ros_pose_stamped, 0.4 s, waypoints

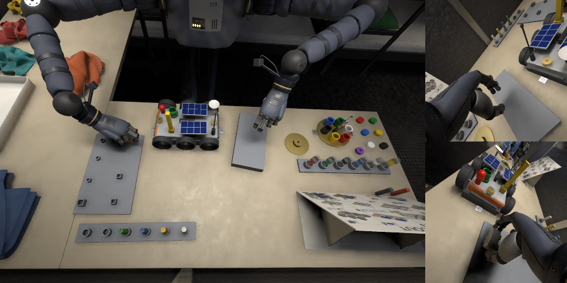R 508 -297 45, -1 0 -100, 15 99 0, 56, tips 15 11 124, 24 82 125, 6 83 125, -10 40 66, -22 39 59. L 480 210 133, 0 -1 -100, -91 42 0, 32, tips 15 -23 124, 24 -70 125, 6 -70 125, -10 -40 66, -21 -39 60. Base. Camera 883 -7 744, -46 6 -89, 1 100 6
right_pose: {position: {x: 0.5075, y: -0.2965, z: 0.0455}, orientation: {x: -0.076, y: -0.997, z: 0.001, w: 0.003}}
right_gripper: {position: 0.0562}
right_thumb: {thumb_x: 0.0151, thumb_y: 0.0111, thumb_z: 0.1243}
right_index: {index_x: 0.0235, index_y: 0.0820, index_z: 0.1253}
right_middle: {middle_x: 0.0060, middle_y: 0.0826, middle_z: 0.1254}
right_ring: {ring_x: -0.0098, ring_y: 0.0402, ring_z: 0.0659}
right_little: {little_x: -0.0216, little_y: 0.0388, little_z: 0.0593}
left_pose: {position: {x: 0.4796, y: 0.2096, z: 0.1334}, orientation: {x: 0.538, y: -0.843, z: 0.003, w: 0.001}}
left_gripper: {position: 0.0324}
left_thumb: {thumb_x: 0.0152, thumb_y: -0.0228, thumb_z: 0.1240}
left_index: {index_x: 0.0238, index_y: -0.0701, index_z: 0.1253}
left_middle: {middle_x: 0.0059, middle_y: -0.0703, middle_z: 0.1250}
left_ring: {ring_x: -0.0100, ring_y: -0.0402, ring_z: 0.0662}
left_little: {little_x: -0.0211, little_y: -0.0386, little_z: 0.0599}
base: {forward: 0.0000, left: 0.0000, turn_left: 0.000}

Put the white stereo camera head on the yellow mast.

right_pose: {position: {x: 0.5073, y: -0.2962, z: 0.0417}, orientation: {x: -0.076, y: -0.997, z: 0.001, w: 0.001}}
right_gripper: {position: 0.0338}
right_thumb: {thumb_x: 0.0151, thumb_y: 0.0246, thumb_z: 0.1233}
right_index: {index_x: 0.0235, index_y: 0.0745, index_z: 0.1253}
right_middle: {middle_x: 0.0062, middle_y: 0.0749, middle_z: 0.1244}
right_ring: {ring_x: -0.0098, ring_y: 0.0402, ring_z: 0.0630}
right_little: {little_x: -0.0206, little_y: 0.0388, little_z: 0.0563}
left_pose: {position: {x: 0.4792, y: 0.2097, z: 0.1336}, orientation: {x: 0.538, y: -0.843, z: 0.003, w: 0.001}}
left_gripper: {position: 0.0321}
left_thumb: {thumb_x: 0.0150, thumb_y: -0.0227, thumb_z: 0.1240}
left_index: {index_x: 0.0238, index_y: -0.0703, index_z: 0.1254}
left_middle: {middle_x: 0.0059, middle_y: -0.0704, middle_z: 0.1250}
left_ring: {ring_x: -0.0101, ring_y: -0.0403, ring_z: 0.0662}
left_little: {little_x: -0.0207, little_y: -0.0386, little_z: 0.0599}
